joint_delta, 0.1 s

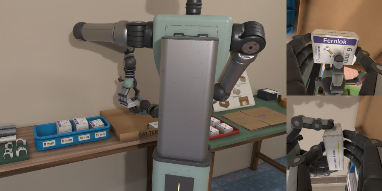R joints 36 -8 -122 69 57 -16 -135, 370 332 963, 58 82 0, 0 0 -100, 29, tips 0 -23 144, 23 23 146, 0 24 147, -23 24 147. L joints 93 73 -116 125 -69 -12 -75, 372 352 976, 1 -1 -100, 82 -57 1, 80, tips 0 49 145, 23 -48 147, 0 -48 147, -23 -49 147. Torso joints 878. Base. Camera -1098 -35 1488, 93 19 -30, 21 -98 2

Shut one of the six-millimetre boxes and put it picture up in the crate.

R500502499504502500498501t500500500i500501500m500501500r500501500 L500500500500500500500486t500494500i500504500m500506500r500503500 B500500500
